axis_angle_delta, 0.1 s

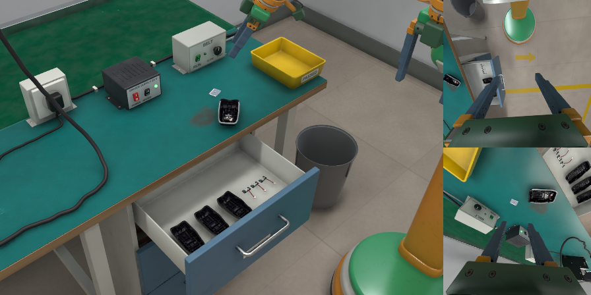R 318 -500 334, 23 -39 -89, 77 63 -8, 46. L 274 -53 443, 0 0 -100, 0 100 0, 80. Camera 1041 244 961, -50 -54 -68, -75 66 2

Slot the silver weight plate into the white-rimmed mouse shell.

right position: 0.8 -3.5 -0.9; rotation: -0.32 -0.42 -0.85 15.4
left position: 0.0 0.0 0.0
